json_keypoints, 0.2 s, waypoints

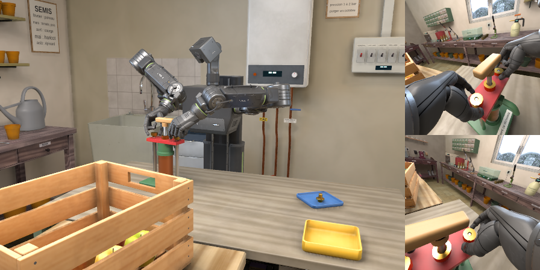R 560 -18 1041, 42 27 -86, 57 -82 1, 20, tips 12 17 104, 12 62 105, 5 37 62, -8 34 55, -18 32 50. L 574 91 1041, -28 -41 -87, -82 57 -1, 21, tips 12 -16 104, 13 -63 106, 6 -36 62, -8 -33 55, -18 -33 50. Base. Camera 1690 733 1302, -88 -42 -20, -43 90 1
{"right": {"points": [509.1, -51.3, 1144.6, 548.2, -1.9, 1040.5, 570.9, -34.9, 1041.1], "thumb": [12.0, 16.7, 104.5], "index": [12.4, 62.2, 105.2], "middle": [5.2, 36.5, 61.9], "ring": [-8.0, 34.0, 55.3], "little": [-18.2, 32.4, 50.0]}, "left": {"points": [606.8, 140.3, 1145.3, 557.0, 103.2, 1040.6, 590.2, 79.8, 1041.0], "thumb": [12.3, -16.2, 104.4], "index": [13.0, -62.6, 105.6], "middle": [5.7, -36.4, 62.1], "ring": [-8.5, -33.4, 55.5], "little": [-18.0, -32.6, 50.1]}, "base": [0.0, 0.0, 0.000]}

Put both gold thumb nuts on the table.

{"right": {"points": [500.8, -34.0, 1145.3, 551.6, 1.7, 1040.6, 564.1, -36.9, 1041.4], "thumb": [12.1, 16.6, 104.5], "index": [12.3, 61.9, 105.2], "middle": [5.2, 36.7, 62.2], "ring": [-8.1, 34.1, 54.9], "little": [-17.2, 32.0, 49.3]}, "left": {"points": [618.4, 129.5, 1144.9, 559.8, 106.9, 1040.6, 585.5, 74.6, 1041.4], "thumb": [12.4, -16.2, 104.4], "middle": [5.7, -36.4, 62.2], "ring": [-8.5, -33.5, 55.6], "little": [-17.3, -32.7, 49.4]}}
